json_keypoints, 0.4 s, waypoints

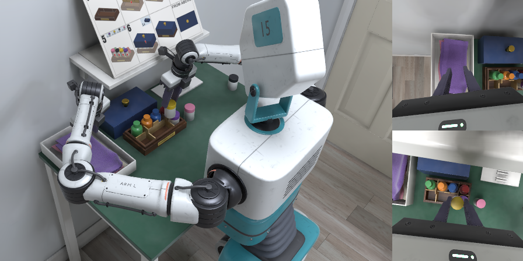R 517 -152 153, 25 -1 -97, -5 -100 0, 39. L 602 150 142, 30 -12 -95, 10 -98 15, 37. Base. Camera -263 754 1194, 41 -58 -70, -76 -64 8
{"right": {"points": [487.1, -150.4, 269.0, 518.7, -122.6, 152.9, 516.0, -181.0, 152.9]}, "left": {"points": [565.9, 164.0, 255.1, 605.1, 122.0, 145.9, 599.4, 178.1, 137.2]}, "base": [0.0, 0.0, 0.000]}

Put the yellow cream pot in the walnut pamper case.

{"right": {"points": [491.5, -128.1, 248.9, 523.1, -101.3, 132.8, 520.6, -157.0, 132.7]}, "left": {"points": [566.0, 164.1, 255.0, 605.1, 122.0, 145.8, 599.4, 178.1, 137.1]}, "base": [0.0, 0.0, 0.001]}
